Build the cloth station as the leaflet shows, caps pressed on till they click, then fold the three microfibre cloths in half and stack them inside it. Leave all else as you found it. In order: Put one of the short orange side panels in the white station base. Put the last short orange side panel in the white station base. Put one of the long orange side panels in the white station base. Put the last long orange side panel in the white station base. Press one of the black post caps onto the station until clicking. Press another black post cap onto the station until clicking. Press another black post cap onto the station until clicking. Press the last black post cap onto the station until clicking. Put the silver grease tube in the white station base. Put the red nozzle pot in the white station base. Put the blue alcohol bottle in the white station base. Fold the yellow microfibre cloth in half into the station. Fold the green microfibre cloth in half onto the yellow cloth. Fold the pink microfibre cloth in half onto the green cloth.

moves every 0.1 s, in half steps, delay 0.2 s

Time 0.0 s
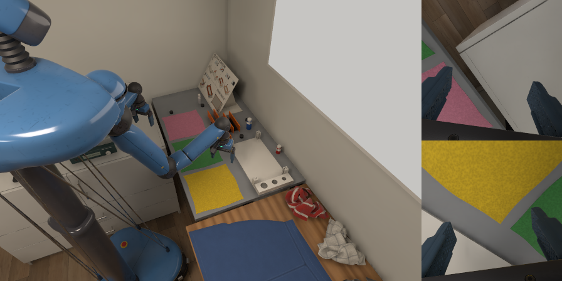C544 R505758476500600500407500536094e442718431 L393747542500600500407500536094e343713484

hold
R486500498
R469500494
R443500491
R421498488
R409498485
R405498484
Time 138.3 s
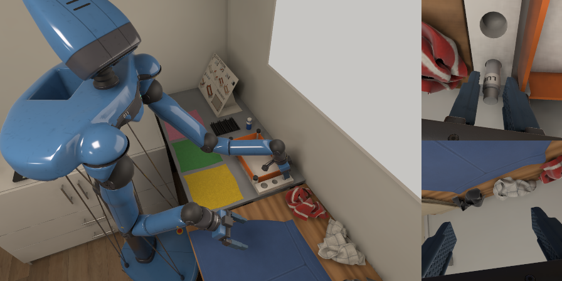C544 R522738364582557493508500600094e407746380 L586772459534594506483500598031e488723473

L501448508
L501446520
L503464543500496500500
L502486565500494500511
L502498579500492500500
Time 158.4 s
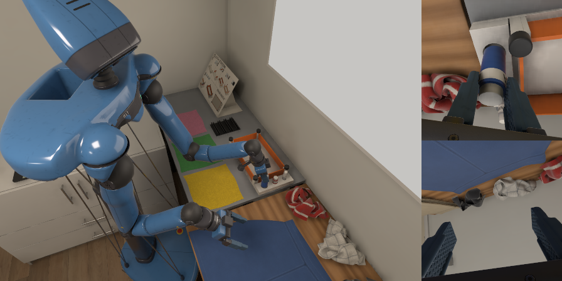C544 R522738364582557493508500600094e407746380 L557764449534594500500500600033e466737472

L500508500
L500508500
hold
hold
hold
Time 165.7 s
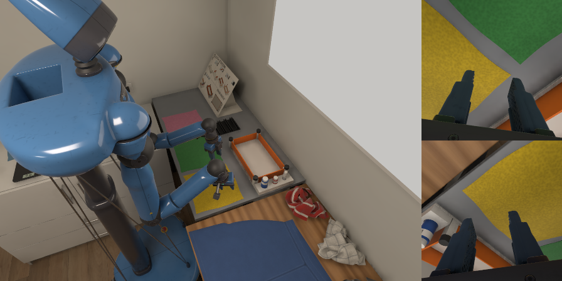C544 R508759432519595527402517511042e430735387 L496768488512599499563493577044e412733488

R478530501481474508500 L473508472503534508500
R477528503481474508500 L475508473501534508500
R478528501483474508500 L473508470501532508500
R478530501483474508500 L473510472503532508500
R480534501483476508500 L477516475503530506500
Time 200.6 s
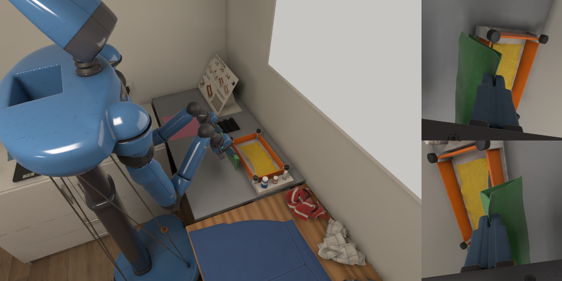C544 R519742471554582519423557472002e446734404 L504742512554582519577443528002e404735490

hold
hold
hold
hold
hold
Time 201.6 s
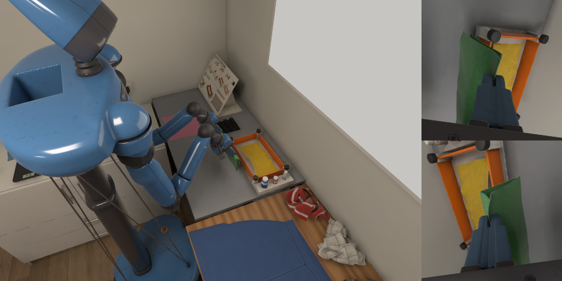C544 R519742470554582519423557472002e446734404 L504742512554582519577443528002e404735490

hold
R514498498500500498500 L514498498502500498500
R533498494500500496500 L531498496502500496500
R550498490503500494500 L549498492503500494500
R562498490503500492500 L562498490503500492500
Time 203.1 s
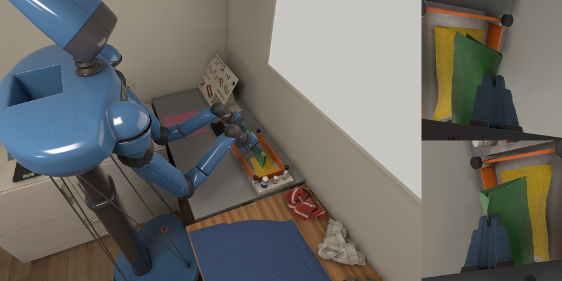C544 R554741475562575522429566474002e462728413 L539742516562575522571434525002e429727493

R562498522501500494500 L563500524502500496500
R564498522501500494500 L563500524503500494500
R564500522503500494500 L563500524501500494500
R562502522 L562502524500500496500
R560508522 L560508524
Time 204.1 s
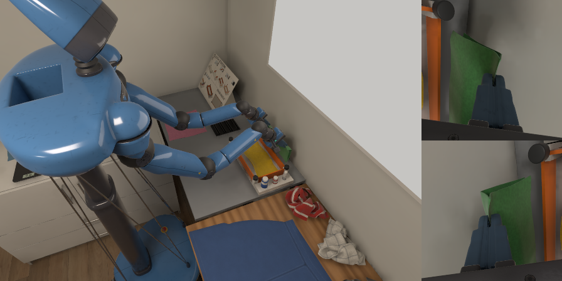C544 R587746487566571524433570476002e484713425 L572746528566571524567430524002e454708499

R494518499 L496518500
R496506500
hold
hold
hold
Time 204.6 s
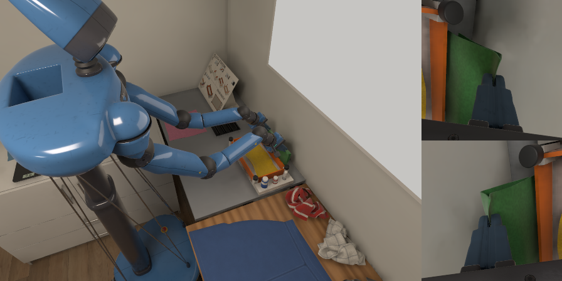C544 R588753487567571524434571476002e484712425 L573754529567571524567429524002e455708500

hold
hold
hold
hold
hold
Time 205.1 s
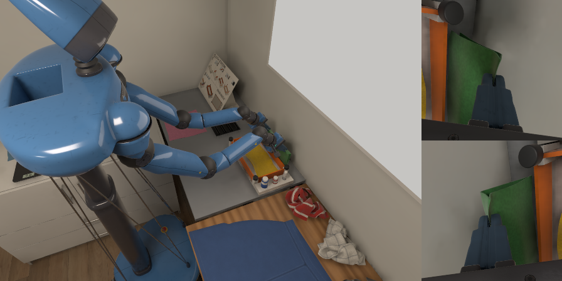C544 R588754487567571524434571476002e484712425 L573754529567571524567429524002e455708500

hold
hold
hold
hold
hold
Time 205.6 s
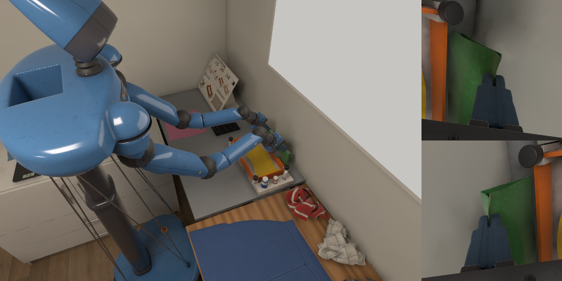C544 R588754487567571524434571476002e484712425 L573754529567571524567429524002e455708500

hold
hold
hold
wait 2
R491502495 L490502497500500502500
R481508492500500502500 L479508493
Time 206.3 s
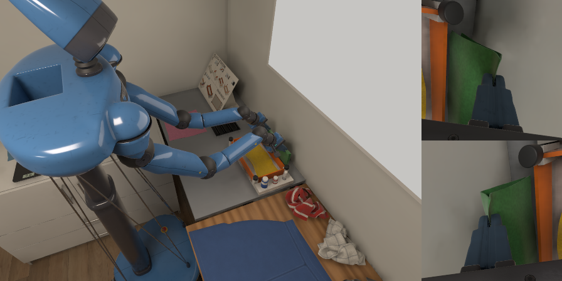C544 R588754487567571524434571476002e484712425 L573754529567571524567429524002e455708500

R469512488499500506500 L467514490500500504500
R462514485497500506500 L461514487497500506500
R460516485497500506500 L458516485497500508500
R460518485497500508500 L458518485499500508500
R460520485497500508500 L462522485497500508500
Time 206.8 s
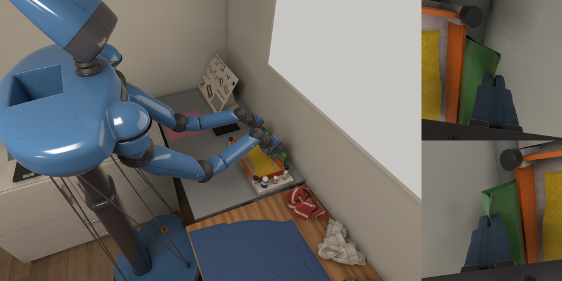C544 R580757484564573523431568475002e478718422 L565757526564574522569432525002e448714498

R462524485497502508500 L463524487497500510500
R464528485495502511500 L461526487497500512500
R464530485494500513500 L461528487496500514500
R464530485494500515500 L463532487494498513500
R465530488494500515500 L465532488494498515500
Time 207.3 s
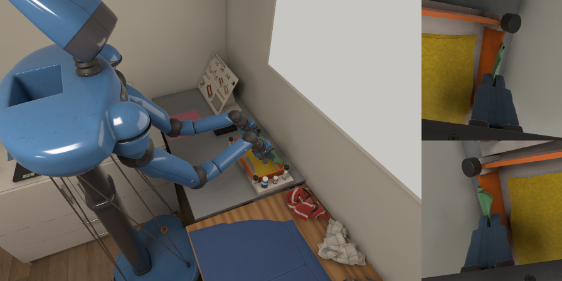C544 R571763481558579521426562474002e474721419 L556763522558579520575439526002e443719496

R465532488494500515500 L465534490496500516500
R465534488496500514500 L465534490496500516500
R467536488496500514500 L467534488494500515500
R469534488494500515500 L469534488494500515500
R473532491494500515500 L473532491494500513500
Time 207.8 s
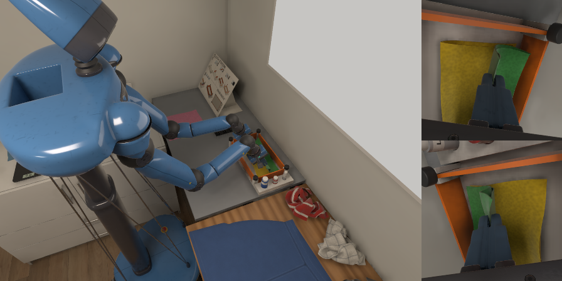C544 R561772477546587517418549471002e471723417 L546772519546587517582451529002e440721496

R479528491494500515500 L477528493496500514500
R485520494494500513500 L484520496496500514500
R492512497497500508500 L492512497497500510500
R496506498500500504500 L496506500
R498500498500500502500
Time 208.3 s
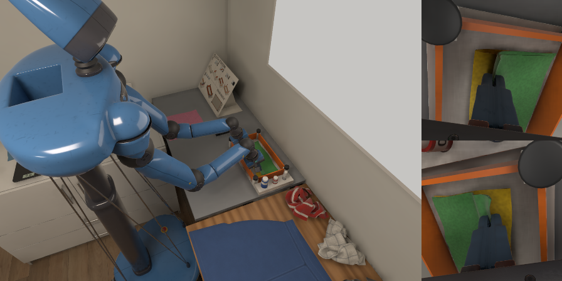C544 R554780475534593512412536468002e471723418 L539780516534593512588464531002e440720496

hold
hold
R500500500500500500512 L500500500500500502512
L500500500
hold
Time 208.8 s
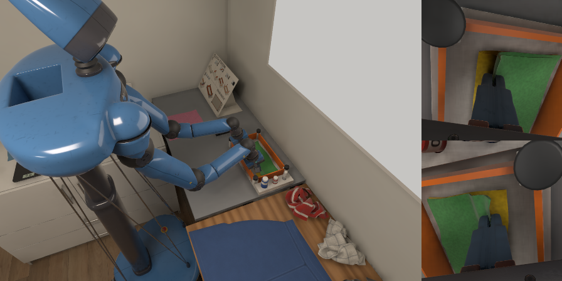C544 R554781474532594512412535468002e472723418 L539781516533594512588465532002e441720496

hold
hold
hold
hold
hold
R494486497 L494486499
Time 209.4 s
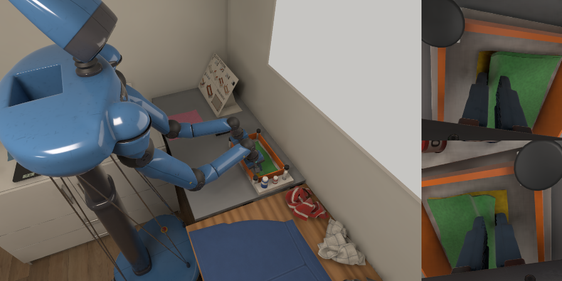C544 R554781474532594512412535468014e472723418 L539781516532594512589466532014e441720496

R488470497 L488470497
R484452496498500502500 L485452494500500502500
R482440496497500506500 L483440494497500506500
R482438498497500510500 L482438496497500508500
R482440502497500512500 L482440500497500510500
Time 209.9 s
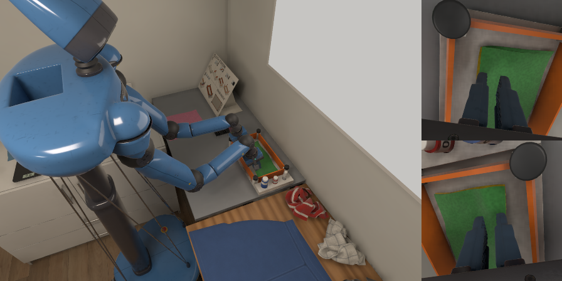C544 R551773474531594511411533468014e471724417 L536773515531594511589467532014e439721495

R473448505497500510500 L473448503497500512500
R461458507497500510500 L461458505497500510500
R447470507497500510500 L447470507497500508500
R436476510497500508500 L436478510497500508500
R432480512497500506500 L434480512497500508500
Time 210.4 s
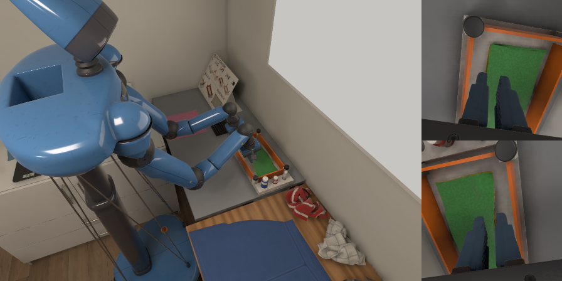C544 R542758475522597508408523467014e470723419 L527758516522597508591476533014e437722496

R436482510497500506500 L436482512497500508500
R449488508497500508500 L449488508
R465490506 L465492506499500506500
R483496504 L483496504
R496500501
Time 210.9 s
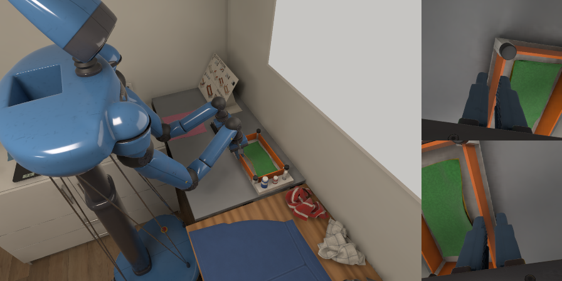C544 R527754477517598506407518467014e465725420 L512754518518598506592481533014e430726497

hold
hold
B500500501
B500500510
B500500525
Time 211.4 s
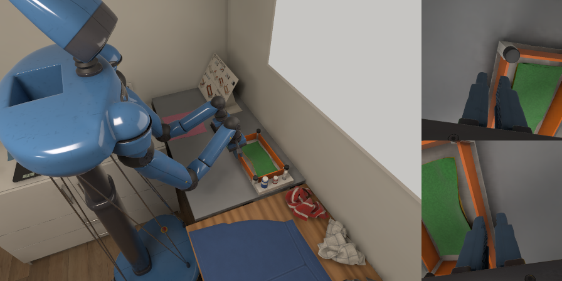C544 R526754477517598506407518467014e464725420 L511754519516599506593483533014e430726497

B500500540
B500500552
B500500561
B500500565
L498498500 B500500564
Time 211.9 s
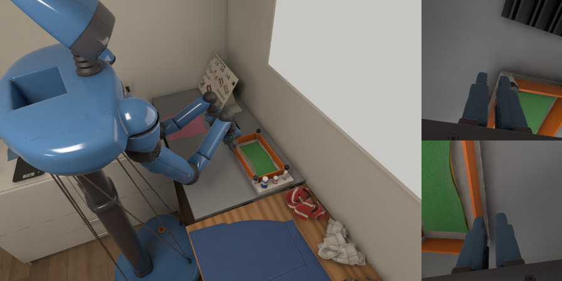C544 R518754495516598509413518454014e465725428 L498754534515599508587483546014e422726501

R500498498 B500500557
B500500545
B500500530
B500500514
hold
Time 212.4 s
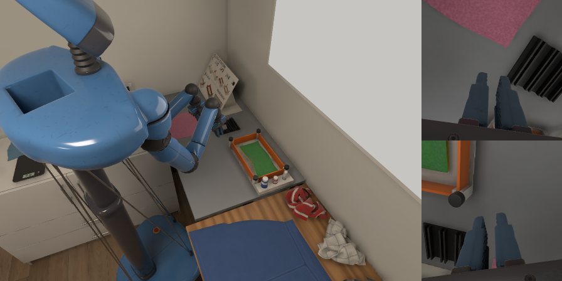C544 R501754519514598511424518437014e464725444 L473754553513599511576483563014e405726505

hold
hold
hold
hold
hold
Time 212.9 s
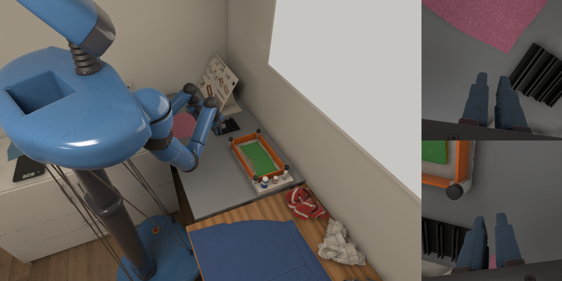C544 R501754521513598512425518436014e464725445 L472754554513599511575483564014e403726505

R500508500e500508500 L500508500e500508500
R500524500e500524500 L500524500e500524500
R500538498e500538500 L500538498e500538500
R500548500e498544498 L500548500e498544498
R500550500e498544498 L500550500e498544498
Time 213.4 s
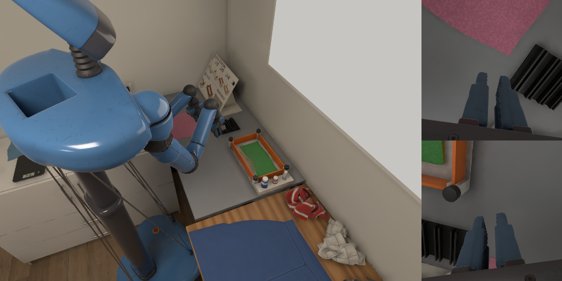C544 R500758521513598512425518436014e464728445 L472758554513599511575483564014e403729505

R500544500e500542498 L500546500e498542500
R500540500e500540500 L500540500e500540500
R500532500e502538502 L500532500e502538500
R500518500e501530504 L500518500e504530502
R500504500
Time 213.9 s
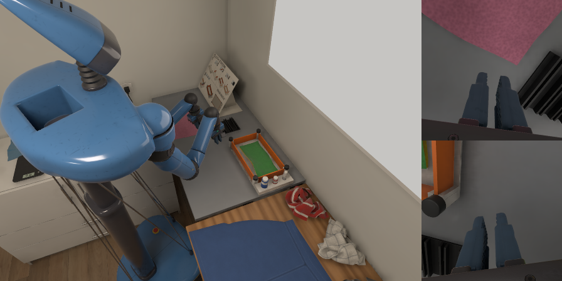C544 R500771521513598512425518436014e463742445 L472771554513599511575483564014e403743505

hold
hold
L498500498
R498500500500500500528 L498500498500500500528
R491500507500502500500 L493500509500502500500
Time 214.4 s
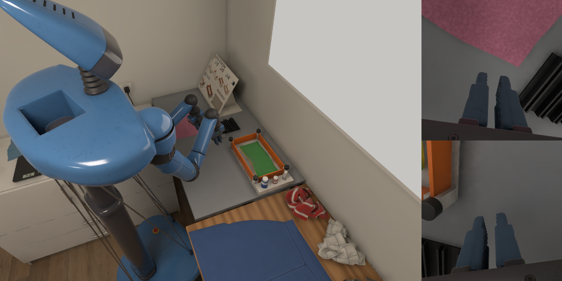C544 R500772521514598512425518436014e464743445 L472772554513599511575483564014e404744505

R477502519498506502500 L485500524500506502500
R460502533498510504500 L472502543498510504500
R442500547497514506500 L460504560497514506500
R433502554497516506500 L455502569497516506500
R430502556497516506500 L455502569498516504500
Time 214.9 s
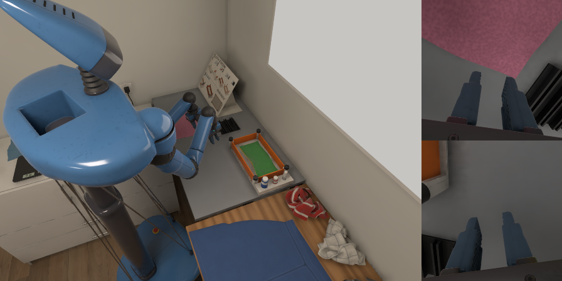C544 R494772526512599510421516440036e462742448 L467772561511599509579485560036e403744507

R430502556497516506500 L455502569498516504500
R432502556497516506500 L455502569497516506500
R433502554497516506500 L455502569497516506500
R433502554497514506500 L455502569497516506500
R432502556497514506500 L453502569497516506500
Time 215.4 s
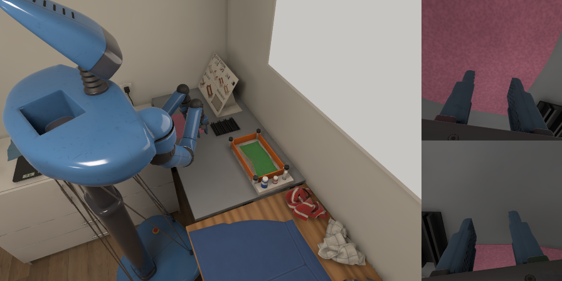C544 R475773542508600505412509453042e457735461 L455773580508600505588491547042e402740518

R430502556497516506500 L453502567497516506500
R433506554499514508500 L452508564499512506500
R435514554499508508500 L448514560499508508500
R450522542499504508500 L458522543499504508500
R475528523 L477528523500500504500
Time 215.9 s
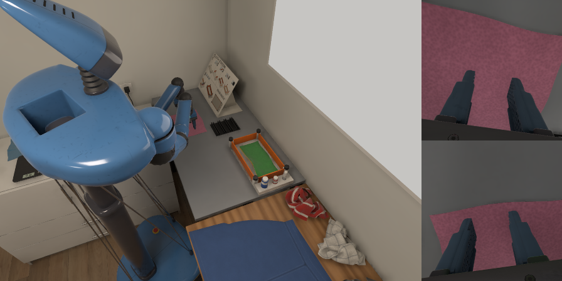C544 R454775558502600500406502466042e450718478 L440775600502600500594498534042e400733532

R491524507 L491524507
hold
hold
hold
hold
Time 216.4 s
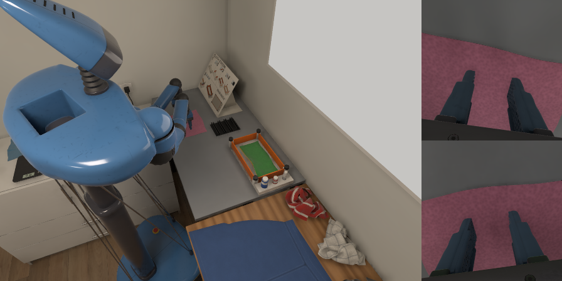C544 R451780561500600500406500466042e449714482 L437780603500600500594500534042e399732534

R500500502
R502502502 L500502500
R502512500 L500514498
R502524498 L500524498
R502526500 L500524498
